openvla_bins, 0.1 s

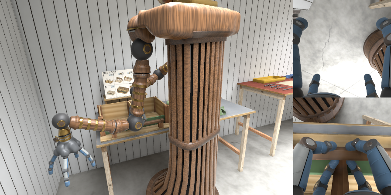R -74 219 1333, 5 95 32, -90 -10 42, 43, tips 0 -32 177, 27 -2 178, -2 31 177, -28 3 178. L -408 386 892, 7 95 29, -20 -28 94, 195, tips 0 110 179, 110 0 179, 0 -110 179, -110 0 179. Base. Camera 683, -7 -95 -30

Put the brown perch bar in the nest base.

128 129 128 128 128 128 36 128 128 128 128 128 128 128 128 128 128 128 128 128 128 128 128 128 128 255 128 128 128 128 128 128 128 128 128 128 128 128 128 128 128
